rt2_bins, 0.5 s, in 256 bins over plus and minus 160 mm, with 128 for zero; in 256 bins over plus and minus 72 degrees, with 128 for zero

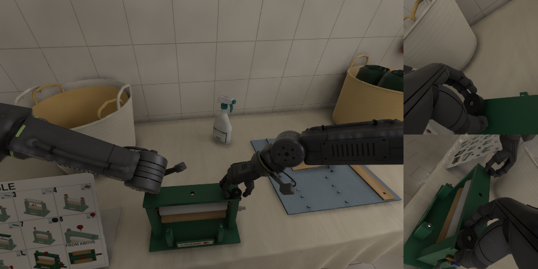R 422 -127 206, 0 -1 -100, 20 98 -1, 36, tips 13 15 105, 20 64 105, 6 64 106, -8 34 55, -18 32 50. L 458 123 205, 0 -1 -100, -84 -54 1, 36, tips 13 -15 105, 20 -64 105, 5 -63 105, -8 -33 55, -18 -33 50. Base. Camera 139 -7 660, 77 -6 -63, -7 -100 0

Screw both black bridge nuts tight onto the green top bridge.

0 128 128 129 128 128 204 141 128 128 128 128 128 128 128 128 128 128 128 128 128 128 128 128 128 129 129 128 204 140 128 128 128 128 128 128 128 128 128 128 128 128 128 128 128 128 128 128
